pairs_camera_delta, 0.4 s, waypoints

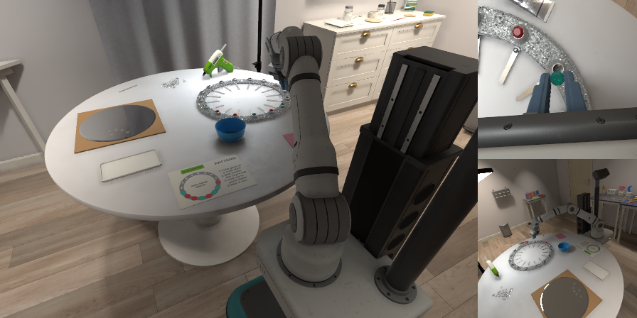R 211 -323 1179, 30 54 79, 73 40 -55, 17. Base. Camera 557, -2 -79 -62

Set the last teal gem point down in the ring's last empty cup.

position x=+10 y=+11 z=+19 rotation rx=+0.9 ry=+0.4 rz=+0.1 grip=-4 | base forward=+0 left=+0 turn_left=+0.0
